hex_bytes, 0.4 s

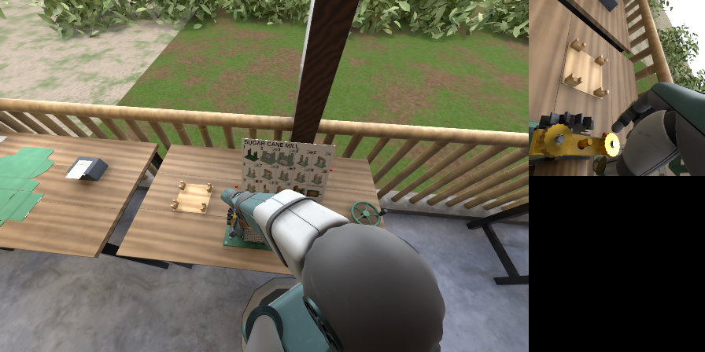R -108 659 292, 14 98 17, -76 0 65, 23, tips 15 20 124, 15 74 126, 6 43 74. Base. Head 60 57. Camera 1628, 0 84 54, 100 0 0

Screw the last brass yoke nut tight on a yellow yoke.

7EC80380A80380A804C1D800800800800800800800800800800800800800800
